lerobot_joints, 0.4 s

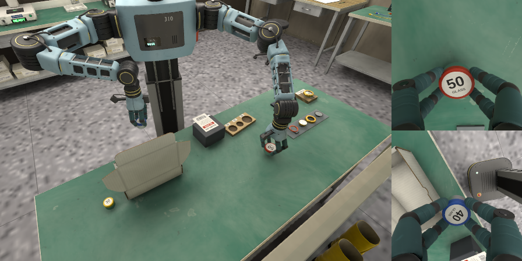R joints 91 52 -107 131 -101 77 90, 345 -151 170, 0 0 -100, -98 18 0, 22, tips 19 -19 130, 19 19 131, -19 20 131, -19 -20 131. L joints 83 46 -120 61 104 -57 30, 535 387 48, 0 0 -100, -96 -29 0, 37, tips 19 26 130, 19 -27 131, -19 -27 131, -19 27 131. Torso joints 782. Base. Camera 1036 -83 752, -69 17 -70, 25 97 -1
{"right_j1.pos": 91.1, "right_j2.pos": 52.3, "right_j3.pos": -107.4, "right_j4.pos": 130.6, "right_j5.pos": -100.6, "right_j6.pos": 77.1, "right_j7.pos": 90.1, "right_grip.pos": 20, "right_thumb_x.pos": 18.8, "right_thumb_y.pos": -19.5, "right_thumb_z.pos": 130.3, "right_index_x.pos": 18.6, "right_index_y.pos": 18.9, "right_index_z.pos": 130.8, "right_middle_x.pos": -18.6, "right_middle_y.pos": 19.5, "right_middle_z.pos": 130.7, "right_ring_x.pos": -18.6, "right_ring_y.pos": -20.3, "right_ring_z.pos": 130.9, "left_j1.pos": 83.2, "left_j2.pos": 46.0, "left_j3.pos": -120.5, "left_j4.pos": 61.5, "left_j5.pos": 103.9, "left_j6.pos": -56.9, "left_j7.pos": 29.7, "left_grip.pos": 33, "left_thumb_x.pos": 18.9, "left_thumb_y.pos": 26.1, "left_thumb_z.pos": 130.5, "left_index_x.pos": 18.6, "left_index_y.pos": -26.8, "left_index_z.pos": 131.0, "left_middle_x.pos": -18.6, "left_middle_y.pos": -26.9, "left_middle_z.pos": 131.0, "left_ring_x.pos": -18.6, "left_ring_y.pos": 26.8, "left_ring_z.pos": 130.8, "t1.pos": 781.7, "forward.pos": 0.0, "left.pos": 0.0, "turn_left.pos": 0.0}

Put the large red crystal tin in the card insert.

{"right_j1.pos": 91.1, "right_j2.pos": 52.3, "right_j3.pos": -107.4, "right_j4.pos": 130.6, "right_j5.pos": -100.6, "right_j6.pos": 77.1, "right_j7.pos": 90.0, "right_grip.pos": 6, "right_thumb_x.pos": 18.0, "right_thumb_y.pos": -11.3, "right_thumb_z.pos": 127.9, "right_index_x.pos": 20.6, "right_index_y.pos": 3.8, "right_index_z.pos": 125.6, "right_middle_x.pos": -16.6, "right_middle_y.pos": 4.4, "right_middle_z.pos": 125.7, "right_ring_x.pos": -16.6, "right_ring_y.pos": -4.2, "right_ring_z.pos": 124.9, "left_j1.pos": 92.4, "left_j2.pos": 47.1, "left_j3.pos": -122.7, "left_j4.pos": 81.2, "left_j5.pos": 96.9, "left_j6.pos": -59.9, "left_j7.pos": 32.4, "left_grip.pos": 19, "left_thumb_x.pos": 18.6, "left_thumb_y.pos": 16.2, "left_thumb_z.pos": 128.0, "left_index_x.pos": 18.6, "left_index_y.pos": -10.7, "left_index_z.pos": 126.6, "left_middle_x.pos": -18.6, "left_middle_y.pos": -10.7, "left_middle_z.pos": 126.6, "left_ring_x.pos": -18.6, "left_ring_y.pos": 11.4, "left_ring_z.pos": 126.4, "t1.pos": 782.1, "forward.pos": 0.0, "left.pos": 0.0, "turn_left.pos": 0.0}
